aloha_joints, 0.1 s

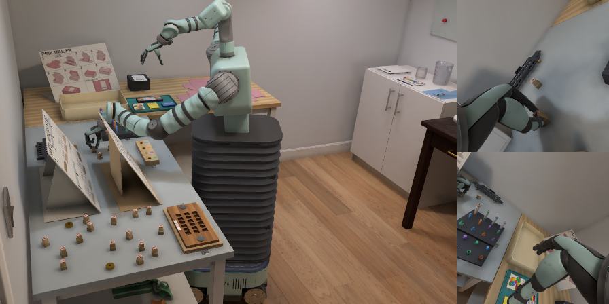R joints 77 121 -67 129 -106 59 -160, 403 -398 303, 0 0 -100, 100 0 0, 81, tips 13 -10 103, 18 89 104, 3 90 105. L joints 57 13 -42 64 36 -84 80, 623 47 31, 0 0 -100, -99 -11 0, 3, tips 12 -27 105, 13 -50 106, 5 -37 59. Torso joints 250. Base. Camera 129 1964 970, -6 -90 -44, -100 4 5
[0.998, 0.222, -0.734, 1.113, 0.637, -1.466, 1.402, 0.04, 0.012, -0.027, 0.105, 0.013, -0.050, 0.106, 0.005, -0.037, 0.059, 1.342, 2.107, -1.173, 2.251, -1.845, 1.025, -2.785, 1.00, 0.013, -0.010, 0.103, 0.018, 0.089, 0.104, 0.003, 0.090, 0.105, 0.250, 0.000, 0.000, 0.000]

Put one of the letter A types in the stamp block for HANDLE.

[1.018, 0.244, -0.714, 1.187, 0.698, -1.567, 1.429, 0.00, 0.013, -0.036, 0.103, 0.014, -0.042, 0.104, 0.005, -0.037, 0.056, 1.342, 2.108, -1.173, 2.251, -1.845, 1.025, -2.784, 1.00, 0.013, -0.010, 0.103, 0.018, 0.089, 0.104, 0.003, 0.090, 0.105, 0.250, 0.000, 0.000, 0.000]
